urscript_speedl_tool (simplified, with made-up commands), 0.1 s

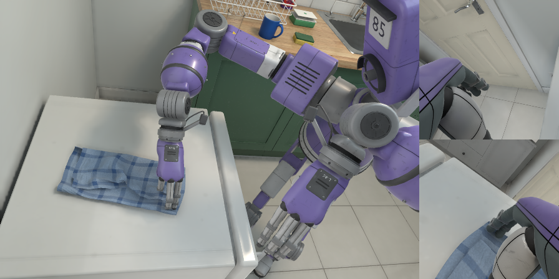R 45 644 425, 1 100 -4, 11 -4 -99, 95, tips 15 -10 123, 24 99 126, 7 99 126, -10 40 66. L 234 441 251, 0 100 0, 61 0 79, 96, tips 15 12 123, 21 -106 124, 4 -106 125, -13 -107 122. Camera 1510, 17 71 69, 97 -23 0

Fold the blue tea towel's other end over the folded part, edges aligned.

right: speedl(in_tool([0.004, 0.008, 0.004, 0.00, 0.00, 0.00]), a=5)
right: rq_move(0)
right: set_thumb([0.000, 0.000, 0.000])
right: set_index([0.000, 0.000, 0.000])
right: set_middle([0.000, 0.000, 0.000])
right: set_ring([0.000, 0.000, 0.000])
left: speedl(in_tool([0.000, 0.000, 0.000, 0.00, 0.00, 0.00]), a=5)
left: rq_move(0)
left: set_thumb([0.000, 0.000, 0.000])
left: set_index([0.000, 0.000, 0.000])
left: set_middle([0.000, 0.000, 0.000])
left: set_ring([0.000, 0.000, 0.000])
